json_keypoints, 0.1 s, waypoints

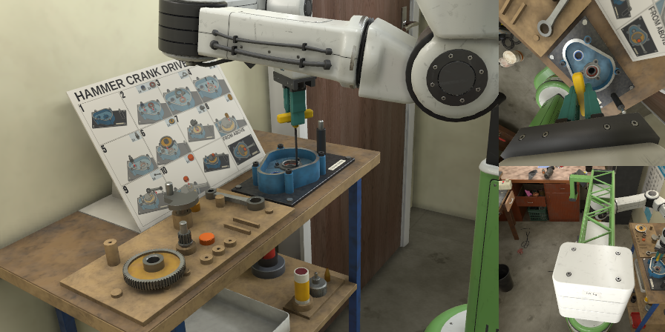R 121 -431 1013, 1 0 -100, -41 -91 0, 15. Base. Camera 983 283 1376, -65 -65 -38, -68 73 -7
{"arm": {"points": [120.7, -430.7, 1133.5, 128.5, -415.0, 1013.5, 114.3, -446.7, 1013.5]}, "base": [0.0, 0.0, 0.000]}

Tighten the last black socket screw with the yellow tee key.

{"arm": {"points": [120.3, -430.8, 1133.1, 128.6, -425.1, 1013.2, 113.0, -437.5, 1013.1]}}
